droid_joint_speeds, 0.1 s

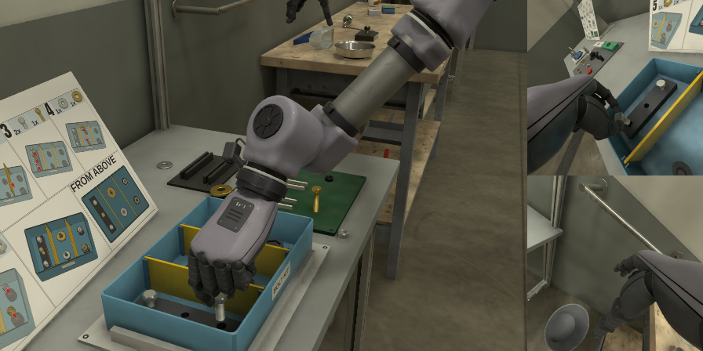R joints -13 0 127 0 -77 0, 390 -270 242, 0 0 -100, 100 0 0, 96, tips 15 -12 123, 26 105 124, 5 106 125, -16 106 122, -40 102 103. L joints -33 48 65 4 -29 98, 172 734 76, 0 0 -100, -30 -95 0, 3, tips 14 -34 124, 22 -60 125, 5 -45 63, -12 -42 56, -28 -39 51. Torso joints 726. Base. Camera -91 1225 513, 35 -83 -44, -92 -38 0

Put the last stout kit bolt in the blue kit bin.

[0.00, 0.01, 0.00, 0.01, 0.00, 0.01, 0.00, 0.000, 0.000, 0.000, 0.000, 0.000, 0.000, 0.000, 0.000, 0.000, 0.000, 0.000, 0.000, 0.000, 0.000, 0.000, 0.14, -0.10, -0.06, -0.07, -0.20, 0.07, 1.00, 0.000, 0.000, 0.000, 0.000, 0.000, 0.000, 0.000, 0.000, 0.000, 0.000, 0.000, 0.000, 0.000, 0.000, 0.000, 0.000, 0.000, 0.000, 0.00]
